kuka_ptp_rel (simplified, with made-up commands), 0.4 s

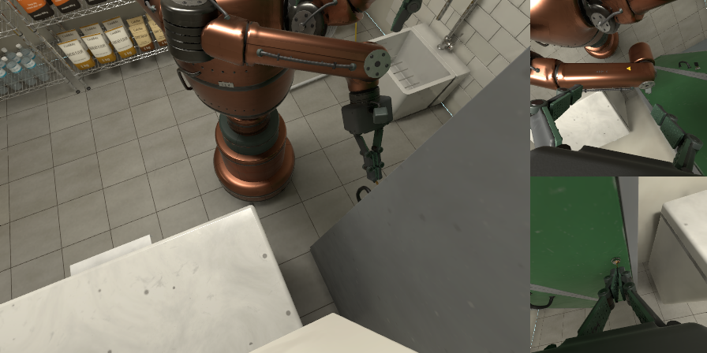R joints 127 -23 -70 57 -116 66 72, 305 521 172, 50 50 -71, 70 -71 0, 3. L joints 31 138 9 96 -34 115 -158, 269 339 518, 0 0 -100, 0 100 0, 138. Torso joints 360. Camera 645 378 777, -34 -16 -92, -39 92 -2

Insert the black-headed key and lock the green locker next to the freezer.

R: PTP_REL {A1 3.35, A2 0.09, A3 -3.30, A4 -2.32, A5 5.26, A6 -3.53, A7 -0.29}
R: GRIP(0.3)
L: PTP_REL {A1 -0.02, A2 -0.06, A3 -0.04, A4 0.09, A5 -0.04, A6 -0.07, A7 0.02}
